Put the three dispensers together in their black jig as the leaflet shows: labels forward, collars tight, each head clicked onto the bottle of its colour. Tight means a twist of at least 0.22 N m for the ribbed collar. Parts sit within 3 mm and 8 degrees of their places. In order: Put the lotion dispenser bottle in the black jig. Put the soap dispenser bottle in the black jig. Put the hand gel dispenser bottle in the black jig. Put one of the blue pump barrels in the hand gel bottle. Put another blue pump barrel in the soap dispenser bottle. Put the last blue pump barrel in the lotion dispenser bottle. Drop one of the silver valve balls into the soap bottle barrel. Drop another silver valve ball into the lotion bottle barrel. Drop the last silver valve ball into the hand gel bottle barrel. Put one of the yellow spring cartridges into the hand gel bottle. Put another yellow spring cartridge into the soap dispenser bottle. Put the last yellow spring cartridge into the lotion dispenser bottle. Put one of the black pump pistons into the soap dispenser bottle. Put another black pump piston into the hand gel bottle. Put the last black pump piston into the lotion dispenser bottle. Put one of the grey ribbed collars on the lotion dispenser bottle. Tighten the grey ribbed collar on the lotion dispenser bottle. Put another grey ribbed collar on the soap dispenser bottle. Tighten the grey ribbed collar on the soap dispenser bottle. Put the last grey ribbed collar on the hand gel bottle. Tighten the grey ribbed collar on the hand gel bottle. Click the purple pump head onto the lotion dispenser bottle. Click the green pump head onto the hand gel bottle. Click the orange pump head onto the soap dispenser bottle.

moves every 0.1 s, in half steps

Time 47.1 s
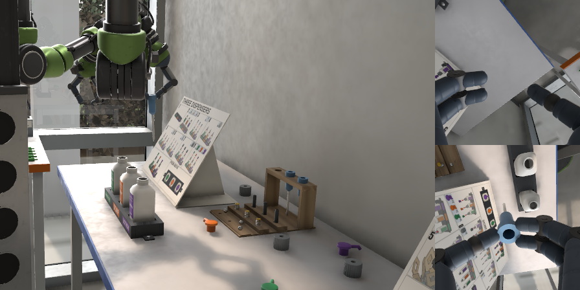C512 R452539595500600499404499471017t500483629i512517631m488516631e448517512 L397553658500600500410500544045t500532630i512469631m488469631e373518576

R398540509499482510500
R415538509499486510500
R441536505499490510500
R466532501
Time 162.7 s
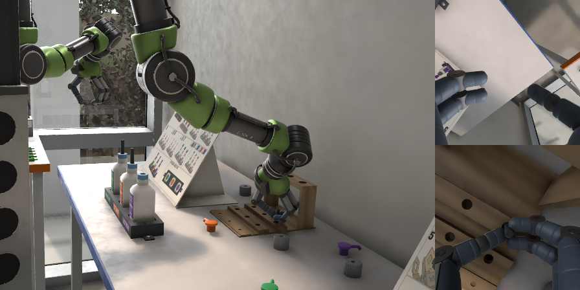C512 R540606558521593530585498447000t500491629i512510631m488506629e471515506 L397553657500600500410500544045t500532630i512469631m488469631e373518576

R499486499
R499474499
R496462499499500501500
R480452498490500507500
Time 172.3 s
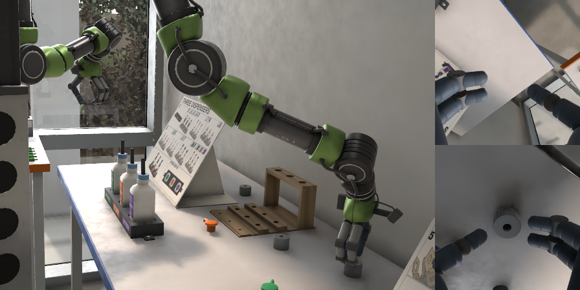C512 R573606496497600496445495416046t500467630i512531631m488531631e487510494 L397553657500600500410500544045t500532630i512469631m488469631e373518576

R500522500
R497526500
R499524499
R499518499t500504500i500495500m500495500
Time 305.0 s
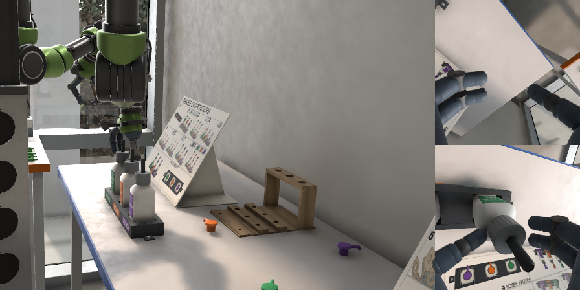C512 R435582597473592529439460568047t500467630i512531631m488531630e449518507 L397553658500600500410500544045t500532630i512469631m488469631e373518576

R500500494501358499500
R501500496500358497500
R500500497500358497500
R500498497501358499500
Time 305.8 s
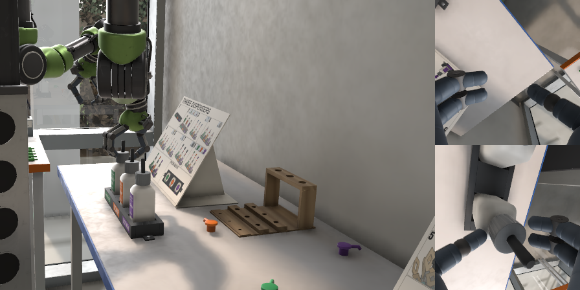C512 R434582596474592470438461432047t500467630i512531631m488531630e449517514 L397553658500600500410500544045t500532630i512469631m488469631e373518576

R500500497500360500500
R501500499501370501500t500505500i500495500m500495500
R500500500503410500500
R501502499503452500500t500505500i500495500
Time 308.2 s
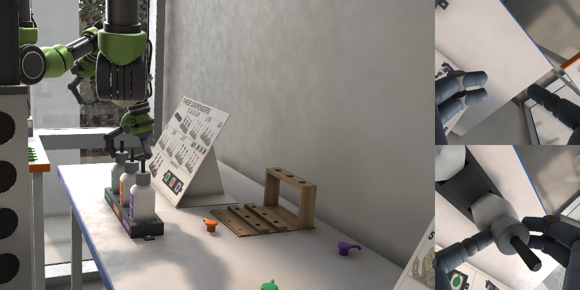C512 R434583596461592505409461512030t500477628i512524631m488523630e449517510 L397553658500600500410500544045t500532630i512469631m488469631e373518576

R499498499499546499500t500499500i500501500m500501500
R500498500500480500500t500498500i500502500m500502500
R499498501499426501500t500497500i500503500m500503500
R500498500499390501500t500496500i500504500m500504500
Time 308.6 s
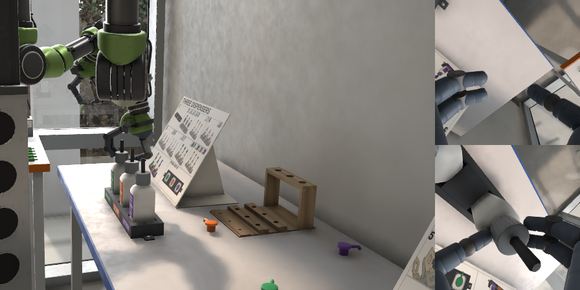C512 R434583596461592503408461508036t500473628i512527631m488526630e449517510 L397553657500600500410500544045t500532630i512469631m488469631e373518576

R500496500500376500500t500494501i500505500m500507500
R501496499501372499500m500505500
R501496499503372500500
R501498499503370500500
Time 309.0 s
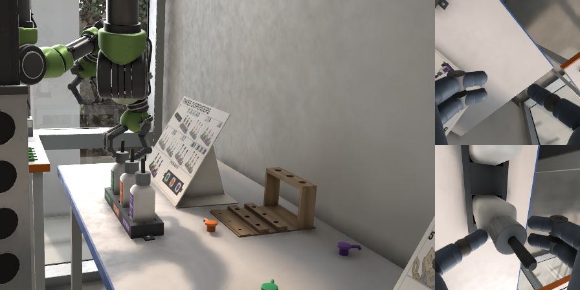C512 R434582596469592475428461443046t500468629i512531631m488531631e449517514 L397553658500600500410500544045t500532630i512469631m488469631e373518576

R501498499500370500500
R500500497500372500500
R500498500501376499500t500503500i500496499m500497500
R500500500503410500500t500505500i500495499m500495500
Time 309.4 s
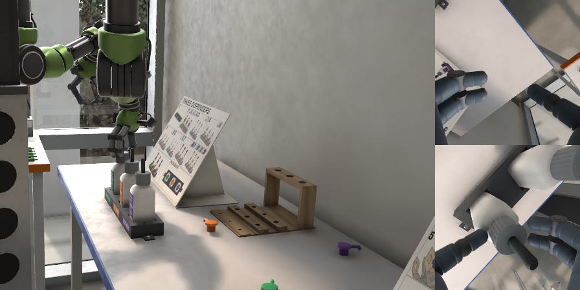C512 R435582596494592461485460409043t500469629i512529631m488530631e448516516 L397553658500600500410500544045t500532630i512469631m488469631e373518576

R501502499503450500500i500495500m500495500
Rt500505500i500495500m500495500
Rt500505500i500495500m500495500
Rt500502500i500495500m500495500
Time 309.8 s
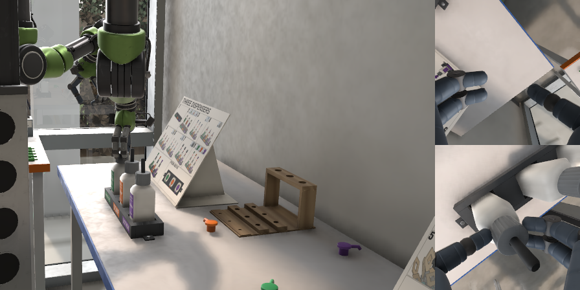C512 R435583596500592461498461408033t500474630i512524631m488525631e448516516 L397553658500600500410500544045t500532630i512469631m488469631e373518576

Ri500499499m500499499
Rt500506497i500496498m500496498
Rt500512494i500493497m500493497
R499500499500514500500t500516491i500489495m500488495
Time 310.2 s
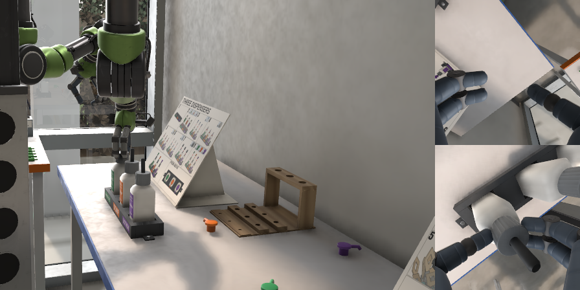C512 R435583596500592461498461408031t500476629i512524630m488524630e448517516 L397553658500600500410500544045t500532630i512469631m488469631e373518576

R500500497500542500500t500516491i500488495m500488495
R500500497500570500500t500516492i500487495m500486495
R501500496500586500500t500515493
R500500497500592500500m500486494
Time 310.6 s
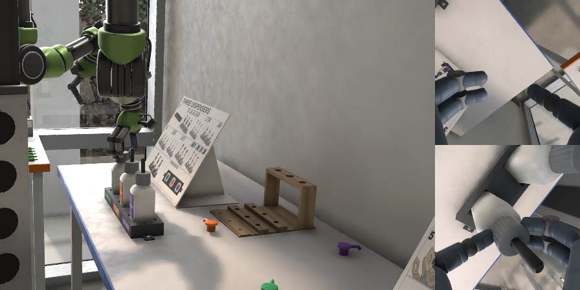C512 R435583596487592464468461413029t500477627i512523630m488524630e448517515 L397553658500600500410500544045t500532630i512469631m488469631e373518576

R500500497500594500500
R500500497500594500500
R501500496499594499500
R498500496497594500500
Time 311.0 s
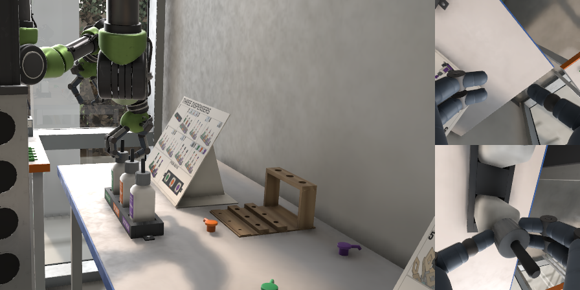C512 R435583595468592478425461447027t500478627i512520629m488525631e449517513 L397553657500600500410500544045t500532630i512469631m488469631e373518576

R496500499497596500500
R496500502499582501500t500513494i500492496m500483491
R496500504500554500500
Ri500495499
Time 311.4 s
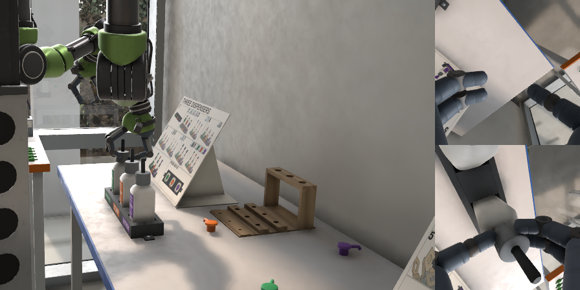C512 R435583595462592492410461480023t500480626i512515627m488526631e449517511 L397553657500600500410500544045t500532630i512469631m488469631e373518576

Rt500512495m500481490
hold
hold
hold
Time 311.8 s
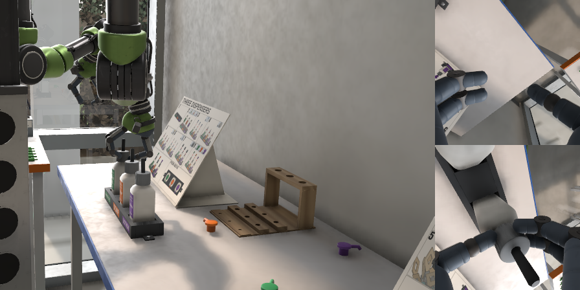C512 R435583596462592494409462485022t500480626i512514627m488526631e449517511 L397553658500600500410500544045t500532630i512469631m488469631e373518576

Rt500512496i500498500m500480489
R494500500499500501500
R494500500499512501500
R494502500499522501500
R496502499500522503500
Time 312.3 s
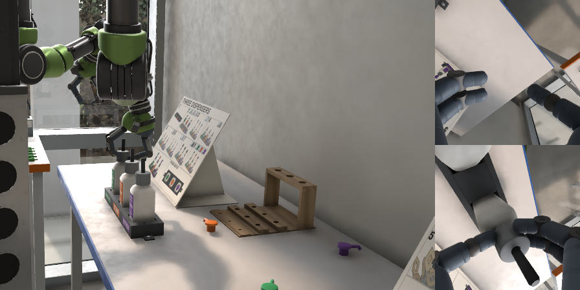C512 R435583596462592495408462490022t500481626i512514628m488526631e449517511 L397553657500600500410500544045t500532630i512469631m488469631e373518576

hold
hold
Rt500511496m500479488
hold
hold
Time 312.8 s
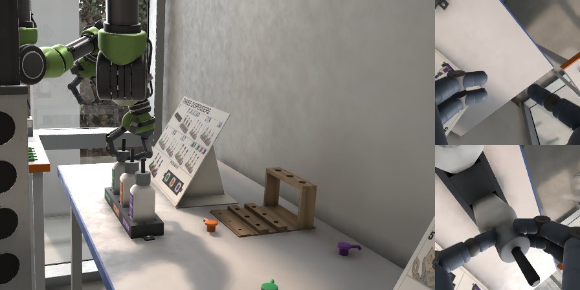C512 R435583596461592498408461496022t500481626i512514628m488526631e449517511 L397553657500600500410500544045t500532630i512469631m488469631e373518576

R496500499500532500500
R496500499501560501500
R496502499501556501500
R497502497500534503500t500511497i500499501m500478487
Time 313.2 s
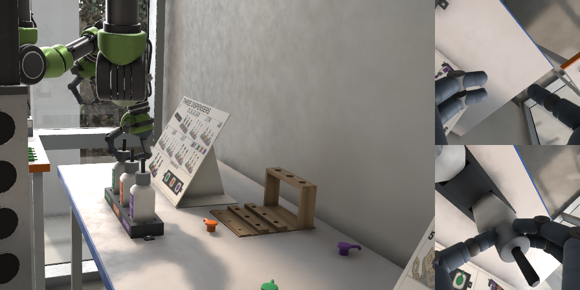C512 R435583596463592508409462518022t500481626i512514628m488526631e449517509 L397553657500600500410500544045t500532630i512469631m488469631e373518576

hold
R497502500
hold
hold
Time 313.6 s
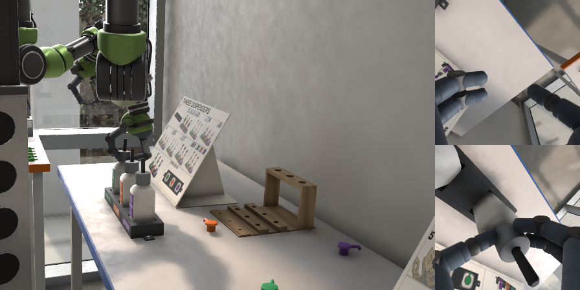C512 R435583596463592509411462523022t500481627i512514629m488526631e449517509 L397553657500600500410500544045t500532630i512469631m488469631e373518576

hold
R496502499500512503500
R496502499500524503500t500510497m500478486
R496502499501522501500
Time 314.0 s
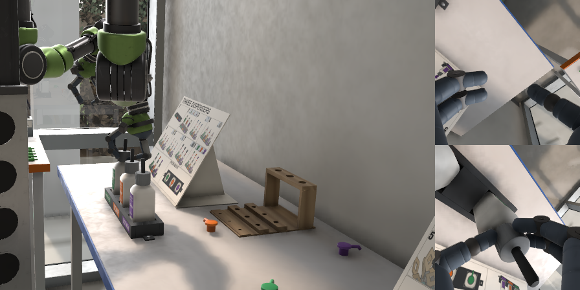C512 R435583596464592511412462529022t500481627i512514629m488526631e449518509 L397553657500600500410500544045t500532630i512469631m488469631e373518576

hold
hold
hold
R497502500500500503500
hold
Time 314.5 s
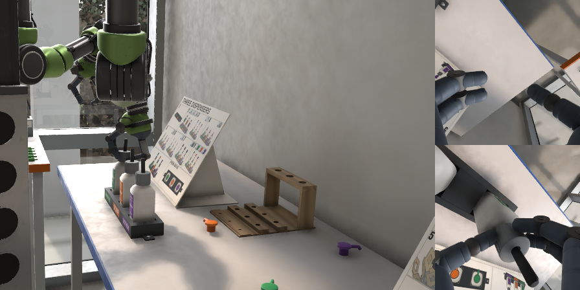C512 R435583596465593514414462534022t500481627i512514629m488526631e449518509 L397553657500600500410500544045t500532630i512469631m488469631e373518576

R497502500500518503500
R494502500500548503500m500478485
R496502499500560503500
R497502500501544501500
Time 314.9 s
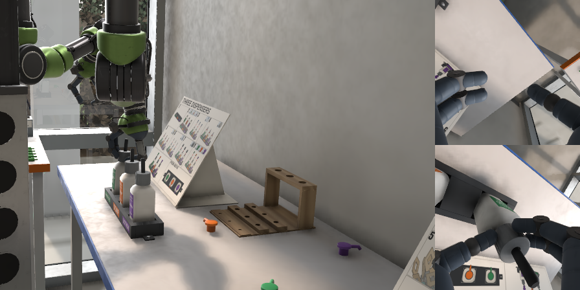C512 R435583596469593521424462553022t500481627i512513629m488526631e449518508 L397553657500600500410500544045t500532630i512469631m488469631e373518576

hold
Rt500510497i500501501
hold
R501500501502502504500
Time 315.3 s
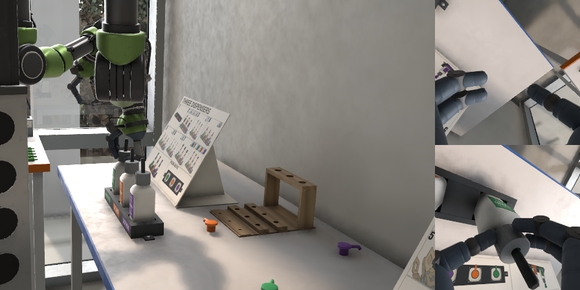C512 R435583596471593523427463557022t500480627i512514629m488526630e449518508 L397553657500600500410500544045t500532630i512469631m488469631e373518576

Rt500509498i500496496
hold
R500500503500504503500
R500502503500516503500
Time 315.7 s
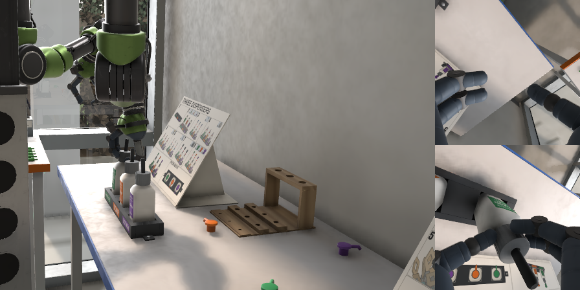C512 R435583596471593523427462557021t500480628i512511626m488526630e449518508 L397553657500600500410500544045t500532630i512469631m488469631e373518576

R500502503502526504500t500510497i500499500m500478485
R501502501502524504500
R501500501503516503500
hold
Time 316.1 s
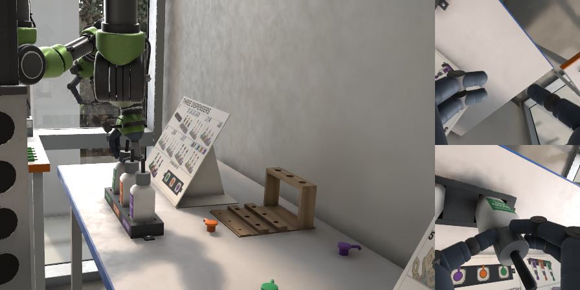C512 R434583596473593527434462565020t500480628i512510626m488525629e449518507 L396553657500600500410500544045t500532630i512469631m488469631e373518576

R503500506
hold
hold
R503500506502518504500
R503500506502530504500
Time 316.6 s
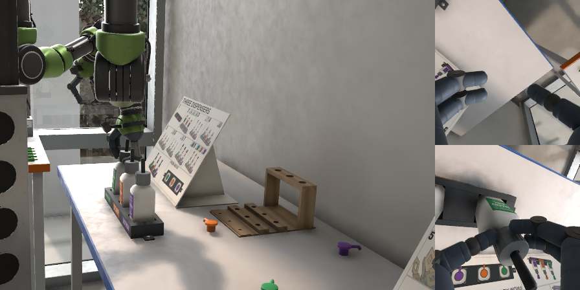C512 R434583596474593527435462566020t500481628i512510626m488525629e449518507 L396553657500600500410500544045t500532630i512469631m488469631e373518576

R503500506502528504500
hold
Ri500499499m500480487
hold
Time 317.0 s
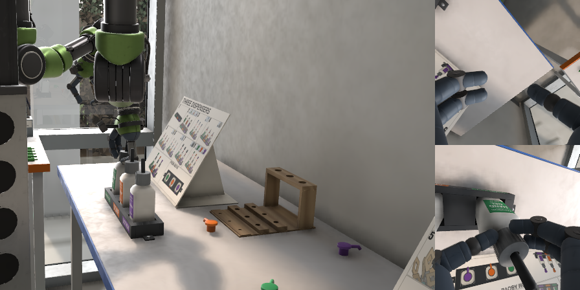C512 R434583596477593530443462573019t500481628i512510626m488524629e449518507 L396553657500600500410500544045t500532630i512469631m488469631e373518576

hold
R507500507500486503500
R507502507500472503500t500506498m500485492
R507500507503474503500t500502499m500494497
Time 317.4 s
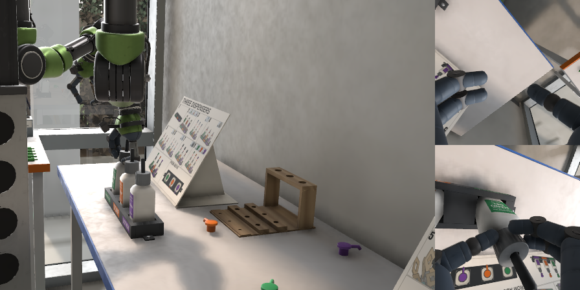C512 R434583596474593527436463568018t500481627i512510626m488524629e449518507 L396553657500600500410500544045t500532630i512469631m488469631e373518576

R507498507503484503500t500499500i500501500m500501500
R506498505t500497500i500503500m500502500
Rt500496501i500504501m500502500
R504492504t500495501i500505501m500503500
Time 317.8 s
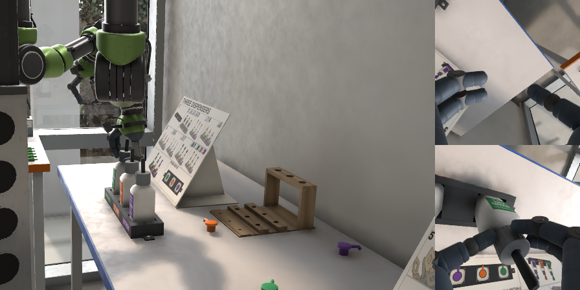C512 R435583596473592527434462565025t500478627i512512626m488528630e449518507 L397553657500600500410500544045t500532630i512469631m488469631e373518576

R501484501t500489502i500516503m500508507
R500468500t500488502i500515504m500509508
R497454497t500491501i500517503m500506504
R497436497t500497500i500508502m500499497
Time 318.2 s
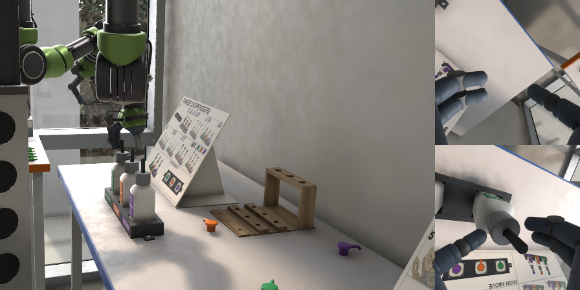C512 R435577597472592527434461564049t500467629i512529630m488537636e449518507 L397553658500600500410500544045t500532630i512469631m488469631e373518576

R500426497500498500500t500502500i500503501m500495494
R515432492501490493500m500494495
R534446488504482484500i500499500m500499501
R553466481501476476500t500505498i500496499m500497500
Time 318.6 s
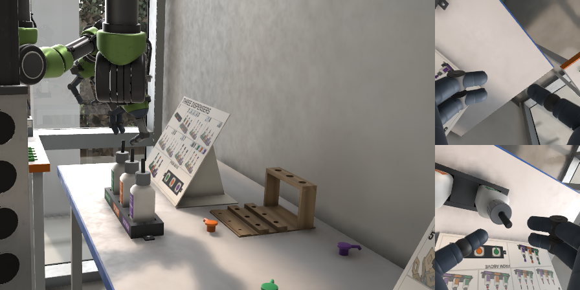C512 R438567596475593527428464559045t500469629i512530630m488532632e450518506 L397553658500600500410500544045t500532630i512469631m488469631e373518576

R567480475495474473500t500500501i500499500m500499499
R581492469488476472500t500499500m500498498
R591502461482478472500t500498501
R598508457479484475500i500501500
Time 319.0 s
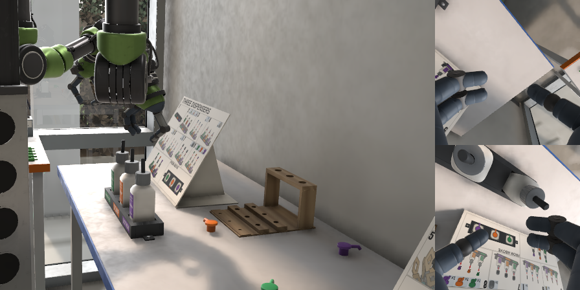C512 R452566590487598517416480550043t500469629i512529630m488530630e450518504 L397553658500600500410500544045t500532630i512469631m488469631e373518576

R604514453479488478500
R609518448481494482500
R611522445484498485500
R614524442485502489500
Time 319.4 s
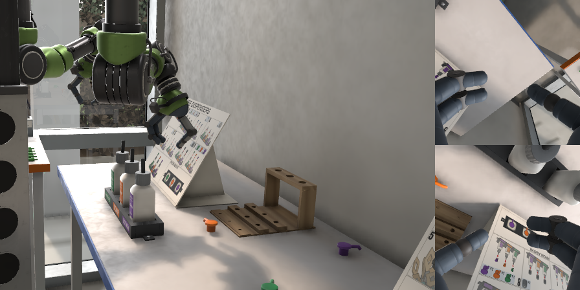C512 R469568583495600507413492548044t500469630i512530630m488530630e451518502 L397553658500600500410500544045t500532630i512469631m488469631e373518576

R615526441488504492500
R618528438491508495500
R618530438494510495500
R618534435496510496500
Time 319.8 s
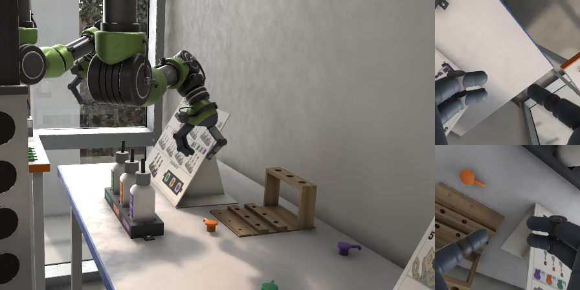C512 R491574572498600501415498552044t500469630i512530630m488530630e450518499 L397553657500600500410500544045t500532630i512469631m488469631e373518576

R618534435497512497500
R619534434500512497500
R618536435500514497500
R617536434500514497500
